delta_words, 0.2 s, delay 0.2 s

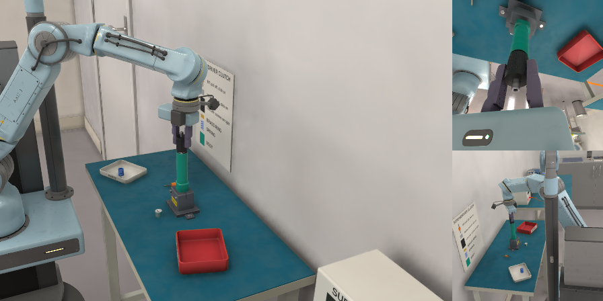R -88 468 1085, -1 100 0, 84 1 -55, 27. Base. Camera 669, 1 41 91, 100 -3 0

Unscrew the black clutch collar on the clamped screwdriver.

R right 1 up 2 away 10 tipaway 1 ccw 51 close 27 B500500500
